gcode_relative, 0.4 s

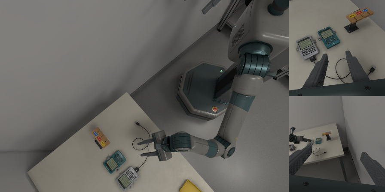R 395 69 496, 53 73 -44, 67 -67 -31, 128. L 459 719 167, 62 30 -73, 53 -84 10, 46. Camera 434 702 1121, 9 -26 -96, -96 -27 -2

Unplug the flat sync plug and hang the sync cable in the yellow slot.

T2 G91 G1 X-8.1 Y51.7 Z-53.2 A-0.5 B6.3 C14.3 S46.4
